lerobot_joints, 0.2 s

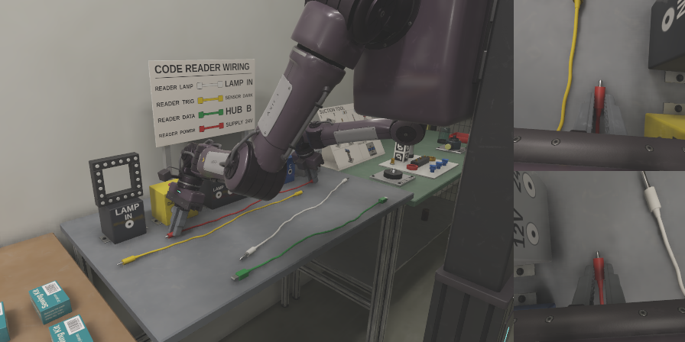R joints 21 16 -24 65 13 -87 94, 541 -320 17, -1 -41 -91, -100 1 0, 12. L joints 21 15 -27 68 6 -89 105, 537 276 17, 0 40 -92, 100 0 0, 13. Torso joints 864. Base. Camera -233 684 476, 70 -64 -32, -68 -74 0
{"right_j1.pos": 21.4, "right_j2.pos": 15.9, "right_j3.pos": -24.2, "right_j4.pos": 65.5, "right_j5.pos": 13.4, "right_j6.pos": -87.4, "right_j7.pos": 94.0, "right_grip.pos": 11, "left_j1.pos": 21.4, "left_j2.pos": 14.6, "left_j3.pos": -27.5, "left_j4.pos": 67.6, "left_j5.pos": 5.6, "left_j6.pos": -89.5, "left_j7.pos": 104.8, "left_grip.pos": 11, "t1.pos": 863.7, "forward.pos": 0.0, "left.pos": 0.0, "turn_left.pos": 0.0}

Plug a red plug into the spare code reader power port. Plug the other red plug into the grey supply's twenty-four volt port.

{"right_j1.pos": 18.9, "right_j2.pos": 17.8, "right_j3.pos": -23.7, "right_j4.pos": 71.6, "right_j5.pos": 12.9, "right_j6.pos": -89.6, "right_j7.pos": 92.2, "right_grip.pos": 0, "left_j1.pos": 19.3, "left_j2.pos": 16.1, "left_j3.pos": -27.5, "left_j4.pos": 73.5, "left_j5.pos": 5.1, "left_j6.pos": -92.0, "left_j7.pos": 103.4, "left_grip.pos": 0, "t1.pos": 863.7, "forward.pos": 0.0, "left.pos": 0.0, "turn_left.pos": 0.0}
